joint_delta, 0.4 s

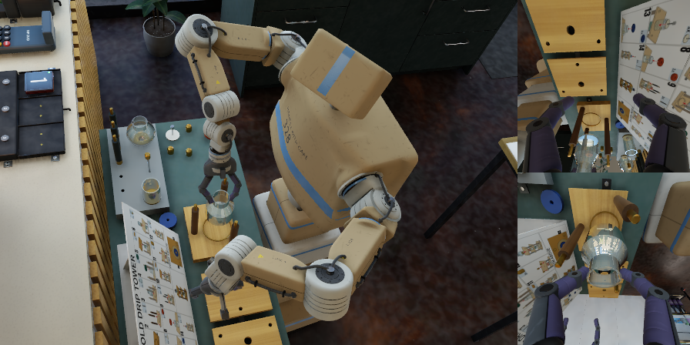R joints 113 8 -107 115 -50 5 26, 313 2 184, 3 33 -94, -99 11 0, 43, tips 0 -29 146, 0 31 146. L joints 117 38 -122 100 -62 23 -34, 412 264 178, -2 -17 -98, 99 -11 0, 90, tips 0 53 146, 0 -53 146. Torso joints 464. Base. Camera 614 665 1436, -29 -47 -83, -93 35 13

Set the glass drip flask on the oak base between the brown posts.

R405473428465547403447485t500522493i500467488 L501500500501499501500501t500500500i500500500 B500500500
